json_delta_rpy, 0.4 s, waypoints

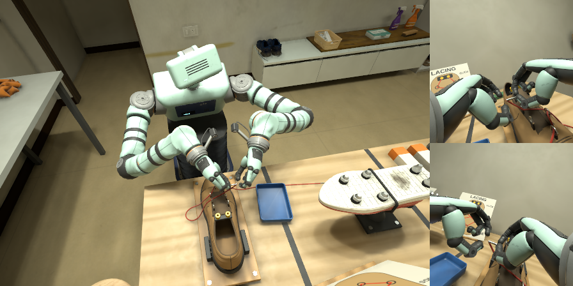R 706 30 148, 44 58 -68, 87 -12 47, 0, tips 15 32 90, 16 44 92, 6 36 57. L 704 56 149, 33 -62 -71, -90 1 -43, 10, tips 14 -23 91, 14 -56 92, 5 -36 62. Base. Camera 1032 -52 705, -67 10 -74, 21 98 -6

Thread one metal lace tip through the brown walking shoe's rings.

{"right": {"position": {"x": 0.2, "y": -0.3, "z": -0.4}, "thumb": {"thumb_x": 1.0, "thumb_y": 3.0, "thumb_z": -2.1}, "index": {"index_x": 1.3, "index_y": -2.9, "index_z": -1.8}, "middle": {"middle_x": -0.2, "middle_y": 0.2, "middle_z": -0.4}}, "left": {"position": {"x": 3.3, "y": -14.6, "z": -2.8}, "rotation": {"roll": 1.0, "pitch": 0.3, "yaw": -4.2}, "grip": 0.02, "thumb": {"thumb_x": 1.0, "thumb_y": -4.8, "thumb_z": 0.0}, "index": {"index_x": 0.7, "index_y": 8.4, "index_z": 0.1}, "middle": {"middle_x": -0.1, "middle_y": 0.0, "middle_z": 0.1}}, "base": {"forward": 0.1, "left": 0.1, "turn_left": 0.0}}
